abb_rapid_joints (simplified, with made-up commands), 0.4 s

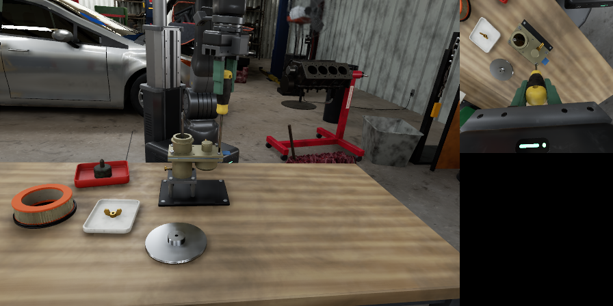R joints 31 17 74 0 89 146, 400 -284 296, 0 -1 -100, -4 100 -1, 32. Torso joints 385. Base. Camera 862 -846 439, -56 73 -39, 77 63 7
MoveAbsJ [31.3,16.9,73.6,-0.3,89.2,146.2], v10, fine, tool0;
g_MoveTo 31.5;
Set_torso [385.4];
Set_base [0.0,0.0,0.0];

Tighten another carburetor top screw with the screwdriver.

MoveAbsJ [31.2,16.9,72.8,-0.4,90.1,152.1], v20, fine, tool0;
g_MoveTo 21.8;
Set_base [0.1,0.1,0.0];
